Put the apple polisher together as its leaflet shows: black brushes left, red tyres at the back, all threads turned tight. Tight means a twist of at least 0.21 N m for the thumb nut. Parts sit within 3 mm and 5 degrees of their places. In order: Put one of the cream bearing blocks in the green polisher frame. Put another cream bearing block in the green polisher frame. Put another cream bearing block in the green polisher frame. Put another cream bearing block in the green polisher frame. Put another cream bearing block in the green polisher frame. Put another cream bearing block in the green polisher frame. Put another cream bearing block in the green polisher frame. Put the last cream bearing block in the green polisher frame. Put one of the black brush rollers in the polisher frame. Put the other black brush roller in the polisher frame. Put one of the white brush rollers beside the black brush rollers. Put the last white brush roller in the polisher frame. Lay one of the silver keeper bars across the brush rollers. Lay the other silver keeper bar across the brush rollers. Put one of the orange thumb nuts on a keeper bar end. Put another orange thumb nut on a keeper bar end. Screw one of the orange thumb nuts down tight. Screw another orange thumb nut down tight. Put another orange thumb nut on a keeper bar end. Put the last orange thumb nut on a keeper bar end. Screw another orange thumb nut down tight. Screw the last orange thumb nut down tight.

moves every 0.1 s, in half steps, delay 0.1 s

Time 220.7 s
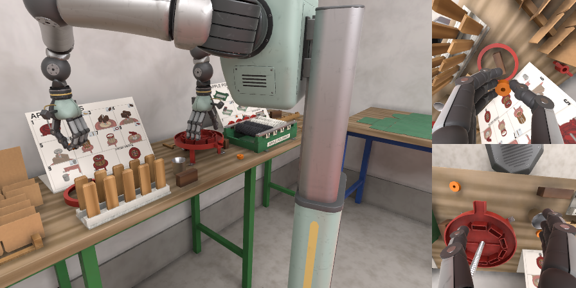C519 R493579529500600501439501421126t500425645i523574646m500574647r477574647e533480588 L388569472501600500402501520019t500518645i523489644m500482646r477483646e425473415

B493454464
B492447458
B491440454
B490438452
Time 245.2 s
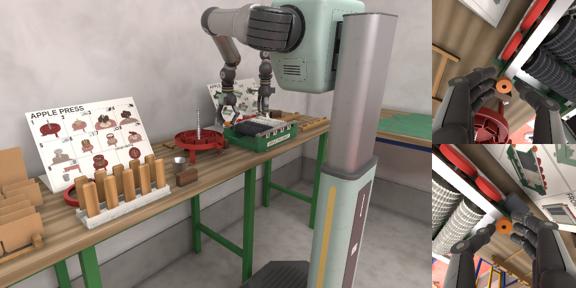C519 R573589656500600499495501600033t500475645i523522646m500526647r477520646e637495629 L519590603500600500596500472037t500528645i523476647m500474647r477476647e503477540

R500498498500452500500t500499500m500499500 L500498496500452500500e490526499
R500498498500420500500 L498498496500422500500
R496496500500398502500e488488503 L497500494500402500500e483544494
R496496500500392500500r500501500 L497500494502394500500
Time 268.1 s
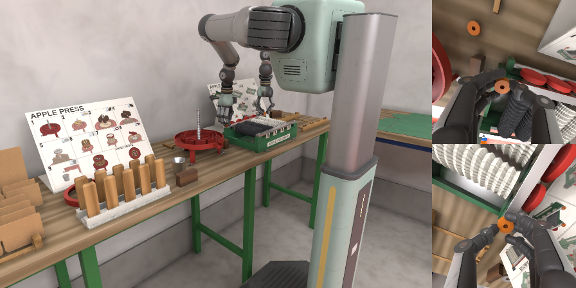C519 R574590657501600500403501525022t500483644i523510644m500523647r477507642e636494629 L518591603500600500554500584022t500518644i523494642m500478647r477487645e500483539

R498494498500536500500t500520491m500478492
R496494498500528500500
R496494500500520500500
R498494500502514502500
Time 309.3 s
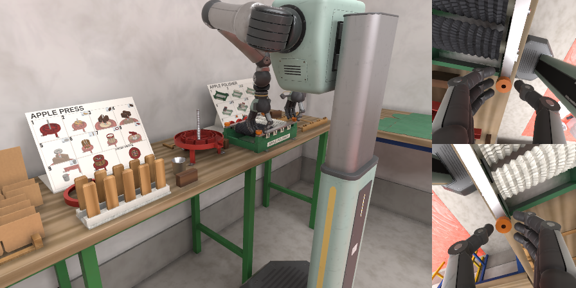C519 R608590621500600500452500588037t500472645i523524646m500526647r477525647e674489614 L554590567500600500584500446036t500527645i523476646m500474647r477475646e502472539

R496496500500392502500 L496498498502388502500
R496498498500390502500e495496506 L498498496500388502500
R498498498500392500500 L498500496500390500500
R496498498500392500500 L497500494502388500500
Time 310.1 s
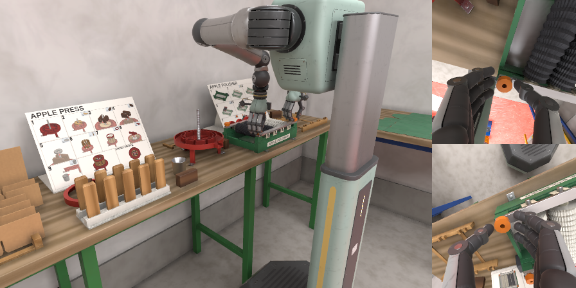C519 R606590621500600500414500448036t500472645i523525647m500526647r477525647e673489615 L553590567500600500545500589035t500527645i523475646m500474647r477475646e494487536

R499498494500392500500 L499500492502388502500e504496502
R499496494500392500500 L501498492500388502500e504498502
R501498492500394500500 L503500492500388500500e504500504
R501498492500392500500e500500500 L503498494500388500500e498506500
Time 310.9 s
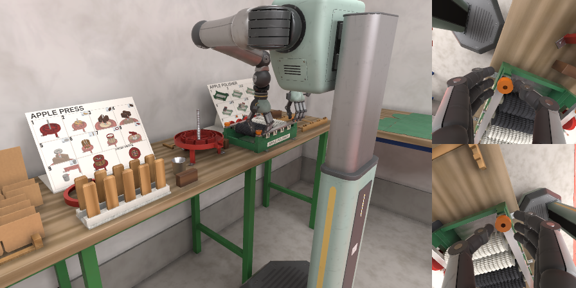C519 R607590619500600500564500423036t500472645i523526647m500526647r477525647e673488615 L554590565500600500403500526035t500527645i523475646m500474647r477475646e493489535

R504498496500392500500 L504498498500390502500e506498503
R504498496500392500500 L504498498500388500500e504500502
R504498496500392500500 L504498498502386500500e504506502
R504498496500394500500 L502498500502388502500e508498505
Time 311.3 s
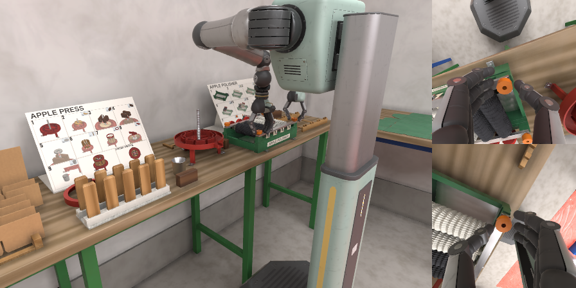C519 R607590619500600500598500483036t500472645i523526647m500526647r477525647e673488615 L554590565500600499411500455035t500527645i523475646m500474647r477475646e494489536

R504496498500406500500t500504500i500496500m500496500r500496500 L502498500500402500500t500496500i500503500m500504500r500503500
R502498498498430500500t500506500i500494500m500494500r500494500 L502498500500430500500t500494500i500505500m500505500r500504500e498506498
R500498498498460500500i500494500 L500500498502460500500t500494500m500505500r500504500
R500498498500484500500t500506500i500494500m500494500r500495500 L500498498502482500500t500494500i500505500m500505500r500504500
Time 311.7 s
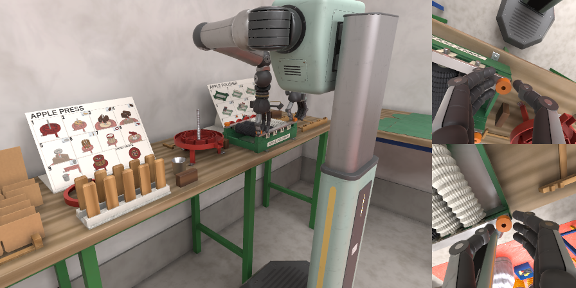C519 R608590619500600500588500547030t500475645i523523647m500523647r477522647e674488614 L555590566500600499460499408030t500524645i523477646m500477647r477477646e494490536

Rt500503499i500498499m500498499r500498499 Lt500499500i500504500m500505500r500504500
Rt500510496i500496498m500494498r500495498 Lt500498499i500499500m500501499r500499500
Rt500517493i500493497m500491497r500493497 Lt500490496i500503499m500505498r500503499
R498498498500508500500t500519492i500492497m500489496r500492497 L500500498500510500500t500481492i500507497m500510496r500507497
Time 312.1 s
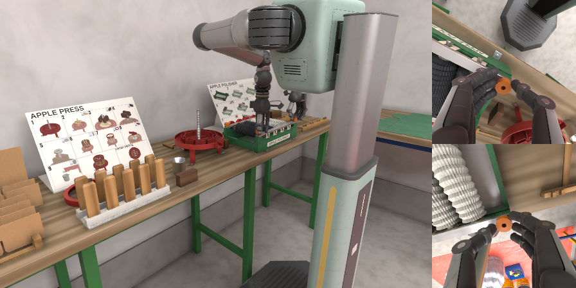C519 R608590619500600500584500553024t500479645i523517646m500521647r477516646e674488614 L555590566500600500468500405025t500521645i523481646m500479647r477480646e494490536

R498498498500522500500t500520491i500492497m500487495r500493497 L500500498500524500500t500476489i500511496m500514495r500511496
R498498498502552500500m500485495 L498498498500552500500m500515495
R498496498502588500500t500520491i500492497m500482494r500495499 L498496498500588500500i500506498m500516495r500508498
R498496498500614500500 L496496498500612500500e512464505
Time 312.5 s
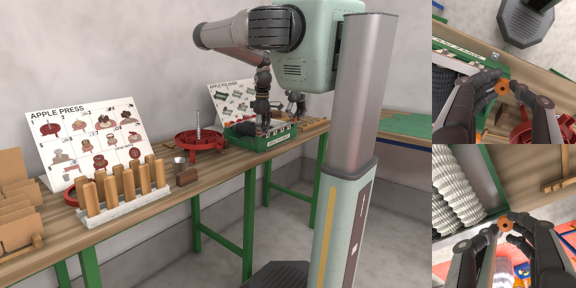C519 R607590619500600500593500537022t500482644i523514645m500522647r477509643e674488615 L555590565500600500450500413021t500517644i523490643m500479646r477484645e495489536

R498498498500622500500r500498500e495498506 L498496500500620500500i500501500
R498498498500622500500 L498496500500622498500
R500498498500620500500 L500498500500622498500
R500496498500620500500 L500496502500622498500e519460506
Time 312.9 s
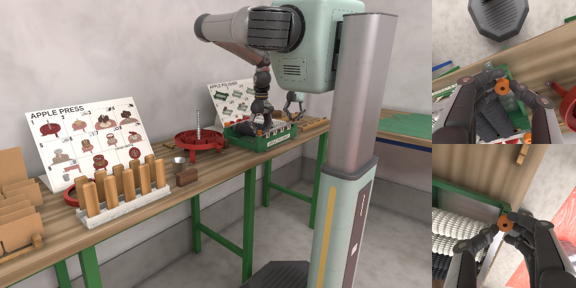C519 R606590620500600500589500454022t500482644i523514645m500522647r477506642e673488615 L553590564500600500402500480021t500517644i523492642m500479646r477484645e496482537

R500496498500622500500 L502496502500624500500
R500498496500622500500 L504496500500624500500
R502498496500622498500 L504496500500622498500e524462505
R503496494500608498500e493494505 L506496501500620498500e516484504
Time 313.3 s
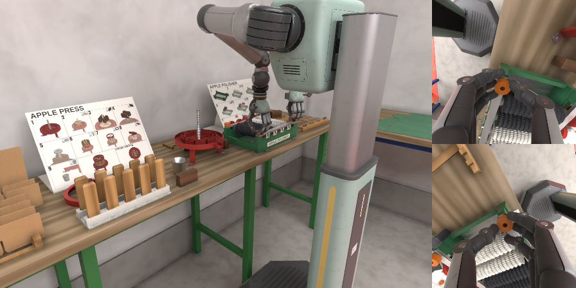C519 R606590621500600500509500400022t500482644i523513645m500521647r477506642e673489615 L552590565499600500431500572021t500517644i523492643m500479647r477484645e501472538

R501496494500582500500 L508496499500618498500e494512499
R501496492500560500500 L508496497498600498500e494510499
R501496492500546500500 L509496495498570498500e504502502
R499496492500540500500 L509496493500550500500e500508502
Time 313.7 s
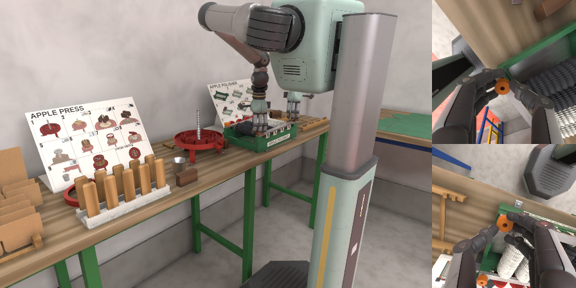C519 R606590622500600500454500411022t500482644i523513644m500521647r477506642e673488615 L552590567500600500500500600021t500517644i523492643m500479647r477484645e501472538

R499496492500538500500 L507498491500542498500e494512499
R499496490500538500500 L507496491500540498500e498504500
R499496490500538500500 L507496491500540498500e510494503
R499496490500538500500 L507496491500540500500
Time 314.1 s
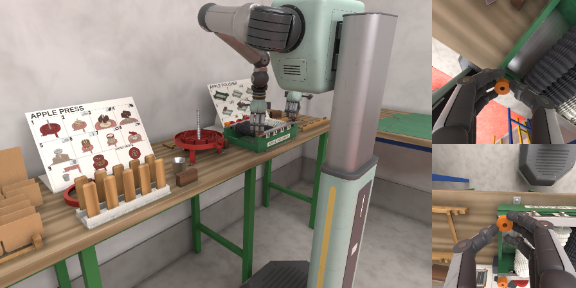C519 R607590622500600500431500428022t500482644i523513644m500521647r477506642e673488615 L552590567500600500529500596021t500517644i523492643m500479647r477484645e500473538

R499496492500536500500 L507496489500540500500e508496503
R497496492500532500500 L505496488500534498500e498508500
R497496490500522500500 L505496488498524498500e494510499
R497496490500514502500 L505498488498518500500e498510502
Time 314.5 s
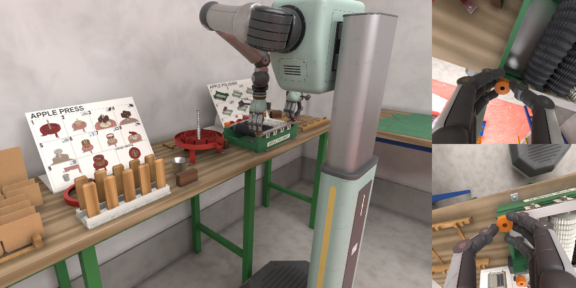C519 R607590622501600500415501447022t500482644i523513644m500521647r477506642e673488615 L552590568500600500551500586021t500517644i523492643m500479647r477484645e500473538

R497496490500514502500 L505498487500516500500e502508502
R497496490500514500500 L505496487500516498500
R497496490500512500500 L503496486498516498500
R495496489500512500500 L503498486498516500500
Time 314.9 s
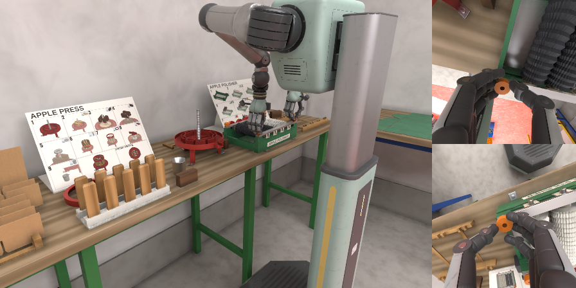C519 R607590622500600500411500454022t500481644i523513644m500521647r477506642e673488615 L552590568500600500559500581021t500517644i523492643m500479647r477484645e500474538

R495496489500512500500 L503496486500514500500
R497496490500512502500 L503496486500514500500t500480491m500517494r500508497
R495496491500514502500 L502498486498516498500
R495496491500514500500 L502496486498516498500
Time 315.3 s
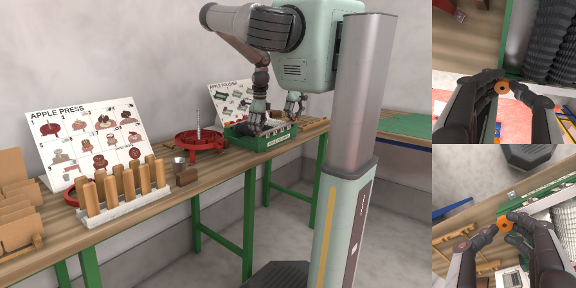C519 R607590622500600500407500463022t500481644i523513644m500521647r477506642e673488615 L553590568500600500567500575021t500517644i523492643m500479647r477485645e501473538

R495496491500512500500 L501496488500514500500
R495496491500512500500 L501498488500516500500
R495496491500514500500 L501498488498516500500
R495496491500514502500 L499498488498514500500e502508502
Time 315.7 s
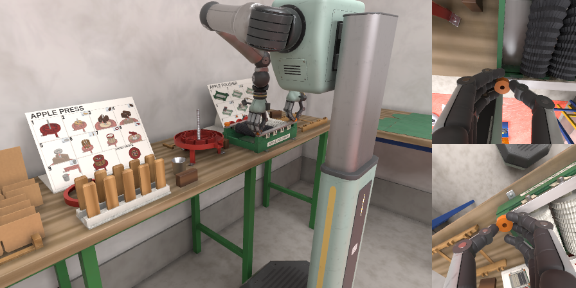C519 R607590622501600500404501471022t500481644i523513644m500521647r477506642e673488615 L553590568500600501573500569021t500518644i523492643m500479647r477486645e501472538

R495496491500514502500 L499498490500514500500e494510499
R495496491500512500500 L499498490500516500500e496510500
R495496491500512500500 L499498490498516500500e496506500
R495496491500514500500 L499498490498514500500e502508502
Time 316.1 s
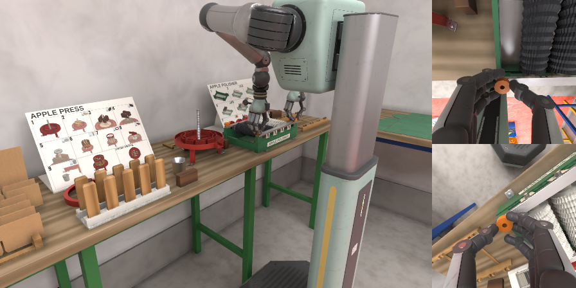C519 R608590622501600501402501481022t500481644i523513644m500521647r477506642e673488615 L553590568500600500580500560021t500518644i523492643m500478647r477486645e500474538

R495496491500514502500 L499498490500514500500
R495496491500512502500 L499498490500516500500m500519493r500505498
R495496491500512500500 L499496490498516500500
R495496491500514500500 L499498490498514500500
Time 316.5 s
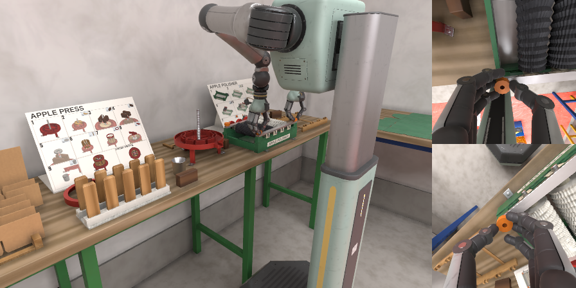C519 R608590622500600501400500490022t500481644i523513644m500521647r477506642e673488615 L553590568500600500585500553021t500518644i523492643m500478647r477486645e500474538

R495496491500514500500 L497498490500514500500
R495496491500518502500 L497496490500520500500
R495496491500528502500 L499498490500530500500
R495496491500536500500 L499498490498538500500e498506500
